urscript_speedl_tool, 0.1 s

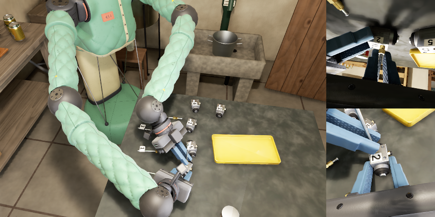R 68 760 424, 41 54 73, 87 0 -49, 32. L 77 728 454, 58 67 -47, 64 -1 77, 10. Camera 786, 0 73 69, 100 0 0

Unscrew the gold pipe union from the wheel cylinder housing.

speedl(in_tool([-0.002, -0.003, -0.003, 0.00, 0.00, 0.00]), a=5) # right
rq_move(253) # right
speedl(in_tool([0.001, -0.006, -0.002, -0.11, 0.02, -0.10]), a=5) # left
rq_move(209) # left
